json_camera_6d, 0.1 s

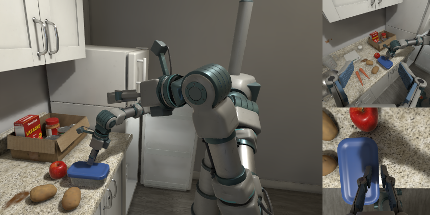R -318 239 907, -40 86 31, 6 -32 95, 20. L -81 -23 487, -72 6 69, 69 -5 73, 96. Base. Camera 1532, 6 -95 -32
{"right": {"position": [-0.318, 0.239, 0.907], "rotation": [-0.916, -0.395, -0.072, 0.062, -0.316, 0.947], "gripper": 0.020}, "left": {"position": [-0.081, -0.023, 0.487], "rotation": [-0.071, -0.997, 0.005, 0.687, -0.045, 0.726], "gripper": 0.096}, "base": [0.000, 0.000, 0.000]}

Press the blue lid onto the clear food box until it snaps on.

{"right": {"position": [-0.317, 0.239, 0.907], "rotation": [-0.916, -0.396, -0.072, 0.062, -0.314, 0.948], "gripper": 0.025}, "left": {"position": [-0.081, -0.023, 0.487], "rotation": [-0.070, -0.998, 0.006, 0.686, -0.044, 0.726], "gripper": 0.096}, "base": [0.000, 0.000, 0.000]}
